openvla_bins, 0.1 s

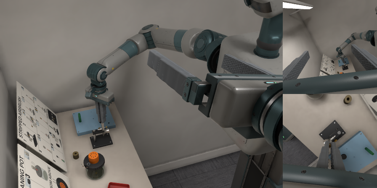R -186 120 1433, 0 81 58, -86 -30 42, 7. L 83 -51 473, -39 -40 83, 91 -1 42, 128. Base. Camera 1078, 0 -81 -59

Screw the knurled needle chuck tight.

128 128 128 128 160 150 0 128 128 128 128 128 128 255 128 128 128
